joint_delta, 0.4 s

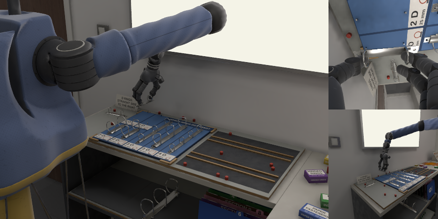R joints 101 22 -112 96 -54 13 -3, 798 53 913, 0 31 -95, -98 18 6, 62, tips 0 -43 175, 15 44 176, -15 39 175. Torso joints 686. Base. Camera -735 -1113 1599, 77 52 -36, 56 -83 -1

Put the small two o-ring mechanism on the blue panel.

R470472486481529475487485t500503500i500494499m500500500 B500500500
